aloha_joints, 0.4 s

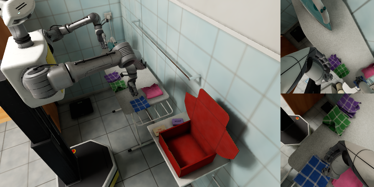R joints 93 8 -127 62 -60 48 145, 565 26 68, 5 -66 -75, -6 75 -66, 27, tips 15 29 134, 25 72 135, 6 72 135, -12 72 132. L joints 8 69 5 101 102 -98 107, 503 483 261, 0 -93 -38, 1 -38 93, 22, tips 15 -31 134, 25 -69 136, 7 -70 135, -11 -70 131. Torso joints 897. Base. Camera 283 -881 999, 24 67 -70, 92 -39 -6
[0.132, 1.212, 0.092, 1.759, 1.778, -1.713, 1.870, 0.21, 0.015, -0.031, 0.134, 0.025, -0.069, 0.136, 0.007, -0.070, 0.135, -0.011, -0.070, 0.131, 1.628, 0.147, -2.213, 1.085, -1.052, 0.830, 2.531, 0.26, 0.015, 0.029, 0.134, 0.025, 0.072, 0.135, 0.006, 0.072, 0.135, -0.012, 0.072, 0.132, 0.897, 0.000, 0.000, 0.000]

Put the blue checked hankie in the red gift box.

[0.133, 1.212, 0.092, 1.759, 1.778, -1.713, 1.871, 0.21, 0.015, -0.032, 0.134, 0.025, -0.069, 0.136, 0.007, -0.070, 0.135, -0.011, -0.070, 0.131, 1.643, 0.221, -2.155, 1.154, -1.035, 0.767, 2.546, 0.31, 0.014, 0.026, 0.134, 0.025, 0.076, 0.135, 0.006, 0.076, 0.135, -0.012, 0.076, 0.132, 0.897, 0.000, 0.000, 0.000]
